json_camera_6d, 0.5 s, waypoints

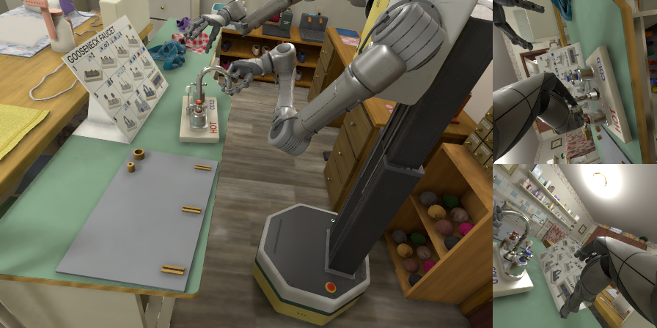R -184 -479 1195, -50 86 13, -44 -11 -89, 104, tips 9 -10 133, 25 112 135, 6 113 135, -11 113 131. L -64 -261 1053, -56 78 -27, 81 45 -37, 10, tips 15 -32 134, 17 -67 135, 7 -49 68, -11 -46 60. Base. Camera 1479, 12 -75 -66
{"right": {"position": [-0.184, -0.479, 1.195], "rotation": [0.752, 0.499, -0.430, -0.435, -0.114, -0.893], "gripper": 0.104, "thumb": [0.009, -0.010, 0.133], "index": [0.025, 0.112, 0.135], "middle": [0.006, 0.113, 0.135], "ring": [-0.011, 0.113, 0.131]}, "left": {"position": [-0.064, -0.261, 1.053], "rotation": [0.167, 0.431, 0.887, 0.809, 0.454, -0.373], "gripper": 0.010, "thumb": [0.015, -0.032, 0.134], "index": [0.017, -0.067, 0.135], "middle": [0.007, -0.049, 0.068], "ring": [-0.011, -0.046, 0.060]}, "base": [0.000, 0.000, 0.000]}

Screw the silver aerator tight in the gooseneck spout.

{"right": {"position": [-0.183, -0.479, 1.195], "rotation": [0.752, 0.499, -0.430, -0.435, -0.114, -0.893], "gripper": 0.104, "thumb": [0.009, -0.010, 0.133], "index": [0.025, 0.112, 0.135], "middle": [0.007, 0.113, 0.135], "ring": [-0.011, 0.113, 0.131]}, "left": {"position": [-0.062, -0.261, 1.053], "rotation": [0.164, 0.427, 0.889, 0.814, 0.451, -0.367], "gripper": 0.000, "thumb": [0.016, -0.043, 0.131], "index": [0.019, -0.057, 0.131], "middle": [0.007, -0.049, 0.068], "ring": [-0.011, -0.046, 0.060]}, "base": [0.000, 0.000, 0.000]}
